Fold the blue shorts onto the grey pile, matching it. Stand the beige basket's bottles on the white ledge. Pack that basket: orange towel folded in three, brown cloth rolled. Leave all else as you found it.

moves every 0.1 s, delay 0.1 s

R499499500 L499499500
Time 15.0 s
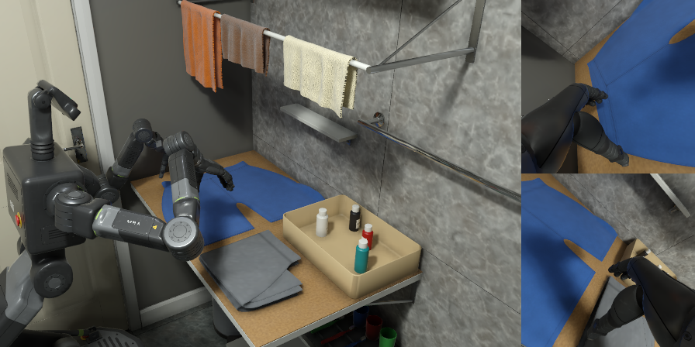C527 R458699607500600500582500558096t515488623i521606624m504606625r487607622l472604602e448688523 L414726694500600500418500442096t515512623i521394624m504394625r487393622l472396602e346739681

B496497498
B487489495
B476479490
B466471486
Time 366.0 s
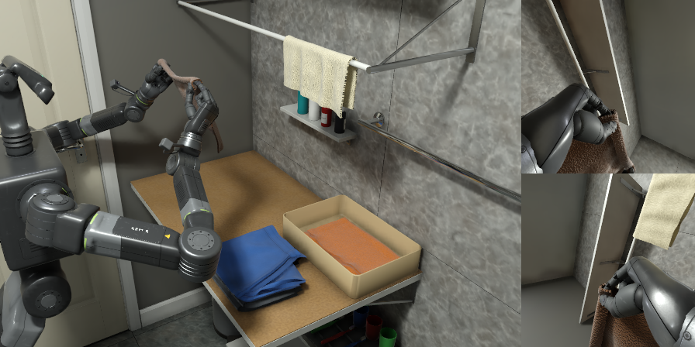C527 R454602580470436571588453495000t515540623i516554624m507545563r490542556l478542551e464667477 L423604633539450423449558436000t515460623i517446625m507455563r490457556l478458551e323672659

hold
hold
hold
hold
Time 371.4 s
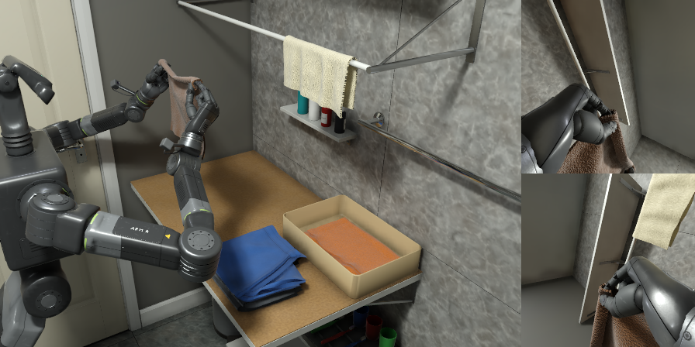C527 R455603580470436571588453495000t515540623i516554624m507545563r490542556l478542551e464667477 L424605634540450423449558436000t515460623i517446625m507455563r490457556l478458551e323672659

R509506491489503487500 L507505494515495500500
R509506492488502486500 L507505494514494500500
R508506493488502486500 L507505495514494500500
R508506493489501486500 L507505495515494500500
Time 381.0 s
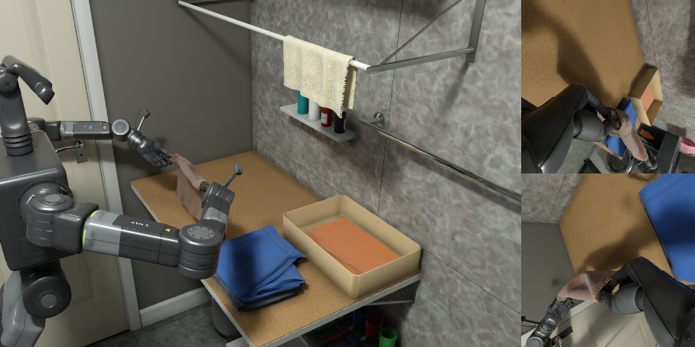C527 R452693599435503576549578539000t524544622i517553624m507545563r490542556l478542551e464662474 L421693653572502431458422453000t521459624i517448625m507455563r490457556l478458551e300666655

R492512511505494484500 L491512511516502494500
R492513511504494484500 L491511512515502494500
R491512512504494484500 L491512511515503495500
R491512512505493484500 L491512511515503495500
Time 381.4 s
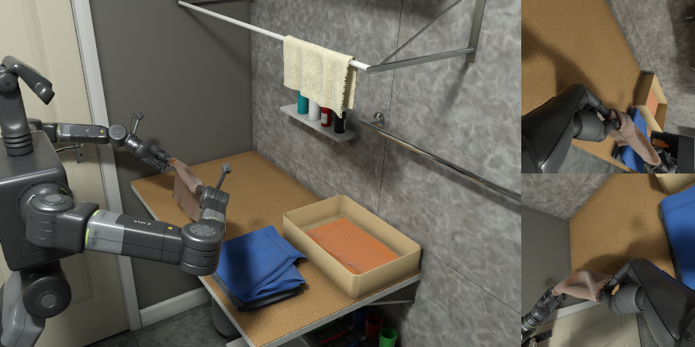C527 R449699604430515570561562549000t525544622i517553624m507545563r490542556l478542551e464665480 L417699658570512430450438439000t521459624i517449625m507455563r490457556l478458551e297666654

R491512512505493485500t495526486 L490512512515503495500
R491512512504493485500 L490511512515503495500e495503497
R491511512504493486500 L491510511514503496500e496504497
R495507507502496491500 L494506507510502498500
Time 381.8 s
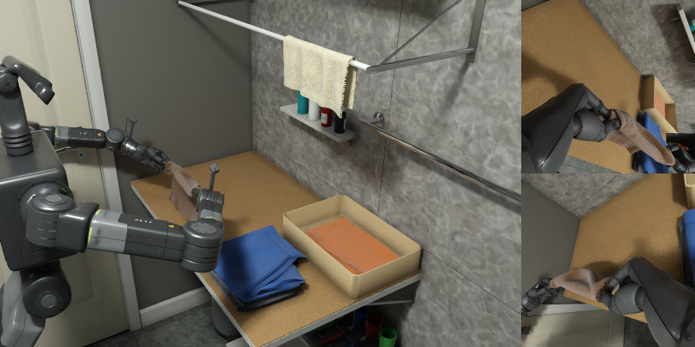C527 R445705610427526564567544559000t525544622i517553624m507545563r490542556l478542551e464668486 L413705663568522430443456431000t521458624i517449625m507455563r490457556l478458551e295668653

R498502502
L500499499
hold
R500499498501500500500
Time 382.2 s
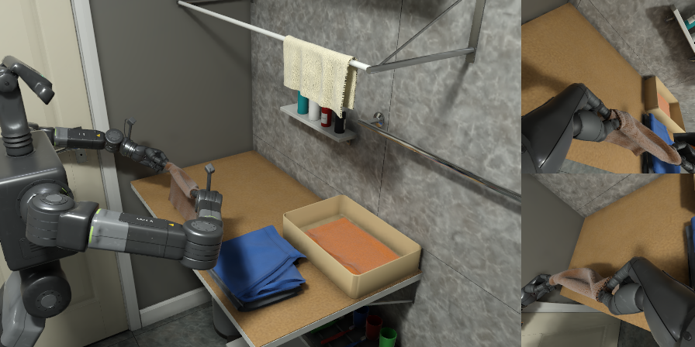C527 R444706611427529562568540561000t525544622i517553624m507545563r490542556l478542551e464668489 L412706665567526431442460429000t521458624i517449625m507455563r490457556l478458551e294669652

hold
hold
hold
hold
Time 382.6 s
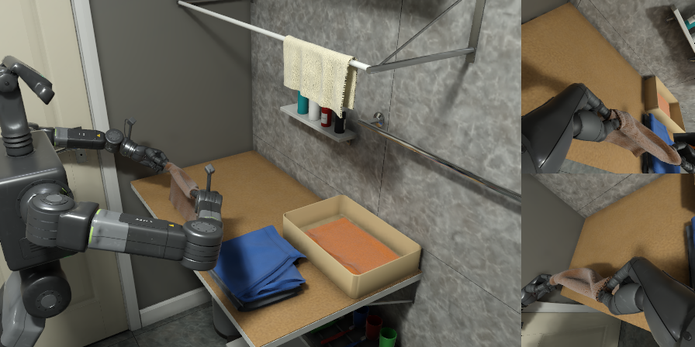C527 R444706611427529562568540562000t525544622i517553624m507545563r490542556l478542551e464669489 L412706665568526431442460429000t521458624i517449625m507455563r490457556l478458551e294669652

R501498498
L501498498
R501498498
hold
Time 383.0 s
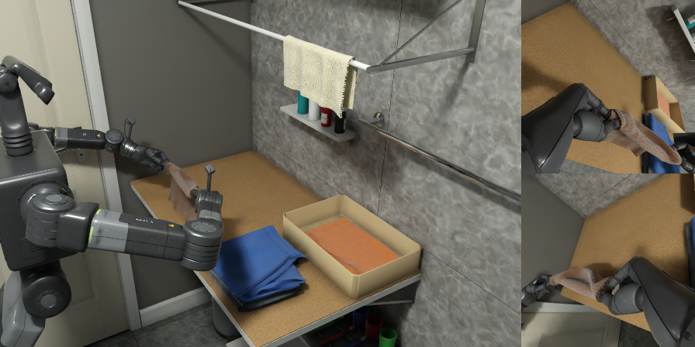C527 R444706611427529562568540561000t525544622i517553624m507545563r490542556l478542551e464669488 L412706665568526431442460429000t521458624i517449625m507455563r490457556l478458551e294669652

hold
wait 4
B503500500
B514498500
B528497500
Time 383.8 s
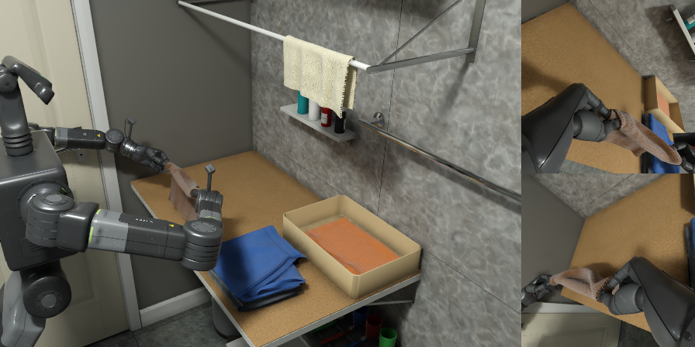C527 R444706611427529562568539561000t525544622i517553624m507545563r490542556l478542551e464669488 L413706665568526431442460429000t521458624i517449625m507455563r490457556l478458551e294669653

L505501501500500500500 B541496500
B548495499
B551494499
B548495499
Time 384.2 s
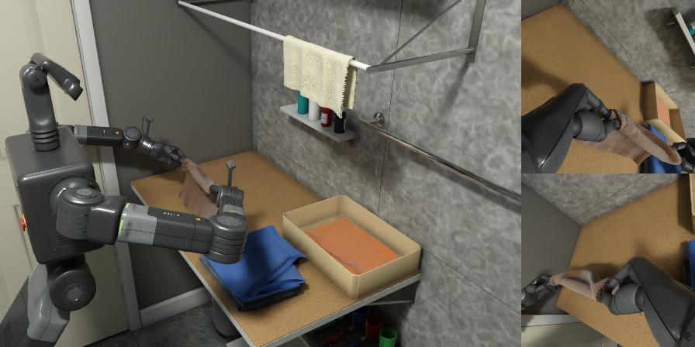C527 R462706619427528563568540561000t525544622i517553624m507545563r490542556l478542551e478669495 L431706673568525431442460429000t521458624i517449625m507455563r490457556l478458551e310669659

B539496500
L496497497 B527497500
B513498500
hold
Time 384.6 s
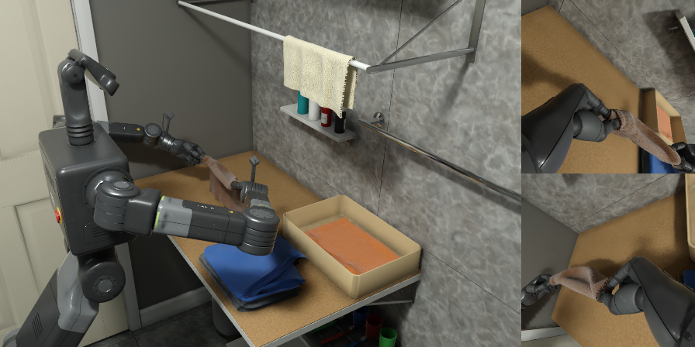C527 R477706625427528562568540561000t525544622i517553624m507545563r490542556l478542551e495668502 L446706679567525431442460429000t521458624i517449625m507455563r490457556l478458551e325669666

hold
hold
hold
hold
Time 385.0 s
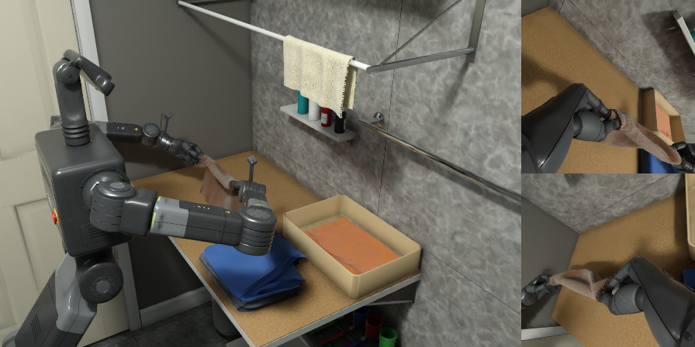C527 R475706624427529562568539561000t525544622i517553624m507545563r490542556l478542551e495668502 L444706678568525431442461429000t521458624i517449625m507455563r490457556l478458551e326669666

hold
hold
hold
hold
